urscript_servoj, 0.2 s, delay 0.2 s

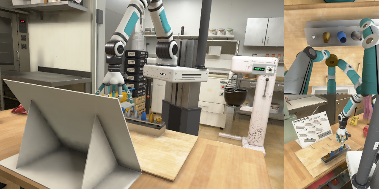R joints -24 29 116 1 34 -45, 489 192 131, 0 1 -100, 37 93 1, 22, tips 0 -19 146, 89 -29 145, 12 16 147, -11 15 147, -100 -32 140. Torso joints 821. Base. Camera 830 1071 361, -48 -85 -19, -87 48 6
servoj([-0.4157, 0.5143, 2.0302, 0.0114, 0.5929, -0.7877])
rq_move(220)
set_thumb([0.000, -0.019, 0.146])
set_index([0.089, -0.029, 0.145])
set_middle([0.012, 0.016, 0.147])
set_ring([-0.011, 0.015, 0.147])
set_little([-0.100, -0.032, 0.140])
set_torso([0.821])
set_base([0.000, 0.000, 0.0000])

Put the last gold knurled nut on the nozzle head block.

servoj([-0.2996, 0.5215, 2.1023, 0.0030, 0.5140, -0.7333])
rq_move(244)
set_thumb([0.000, -0.009, 0.141])
set_middle([0.007, 0.008, 0.142])
set_ring([-0.005, 0.006, 0.142])
set_base([0.000, 0.000, 0.0002])
